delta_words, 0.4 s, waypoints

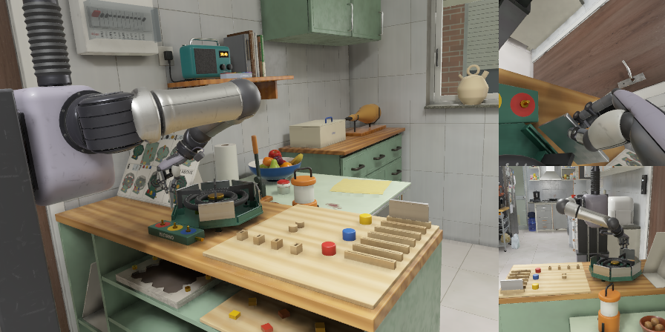R -261 276 1099, -11 99 11, -99 -10 -7, 0, tips 12 33 104, 19 43 106, 4 44 105, -8 36 47. Base. Camera 390, -2 20 98, 100 8 0

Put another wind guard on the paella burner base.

R right 1 down 3 near 1 tipaway 0t503518492i498490496m500492496r500500500 B500500500
